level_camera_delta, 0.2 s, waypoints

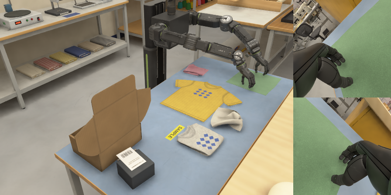R 618 862 1440, 0 100 0, 74 0 -67, 40, tips 13 13 104, 18 66 105, 3 65 105, -10 66 102, -23 67 92. L 758 862 1593, 0 100 0, -73 0 68, 40, tips 13 -13 105, 17 -65 106, 3 -66 106, -11 -66 102, -23 -68 92. Base. Camera 882, -2 55 84, 100 4 0

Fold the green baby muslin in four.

R501502499500501499501t500500500i500500500l500500500 L500502500500500499499t500500500r500500500l500500500 B500500500
